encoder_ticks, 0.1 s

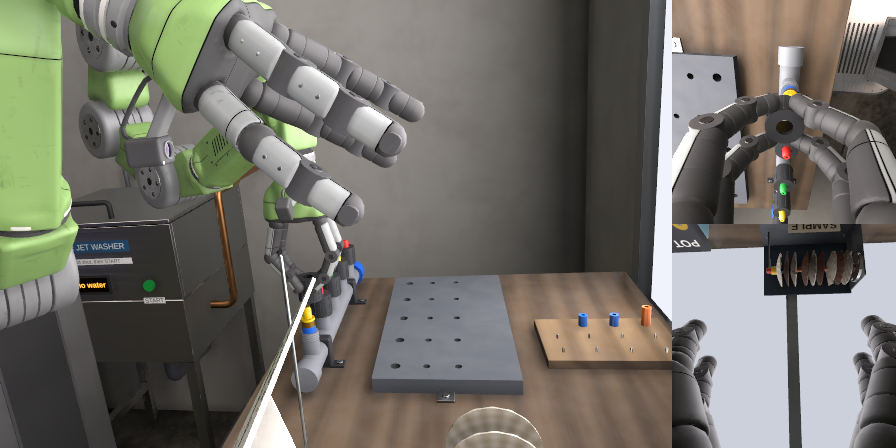R joints 30 -5 57 98 67 -122 -63, 567 -362 368, 82 0 -57, 0 100 0, 126, tips 18 -74 147, 18 74 147, -18 74 147, -18 -74 147. L joints -28 -27 76 70 105 165 135, 398 27 136, 1 0 -100, -100 -4 -1, 7, tips 19 11 146, 18 -11 145, -18 -12 145, -18 13 145. Torso joints 722. Base. Camera 612 -675 409, -22 94 -26, 97 20 -10
2392,1995,2701,3158,2805,661,1335,126,18,-74,147,18,74,147,-18,74,147,-18,-74,147,1725,1737,2915,2841,3238,3923,3588,7,19,11,146,18,-11,145,-18,-12,145,-18,13,145,722,0,0,2048

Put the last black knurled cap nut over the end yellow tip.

2392,1995,2701,3158,2805,662,1334,126,18,-74,147,18,74,147,-18,74,147,-18,-74,147,1720,1721,2916,2853,3236,3926,3669,0,18,1,141,18,4,138,-18,3,138,-18,-3,138,722,0,0,2048
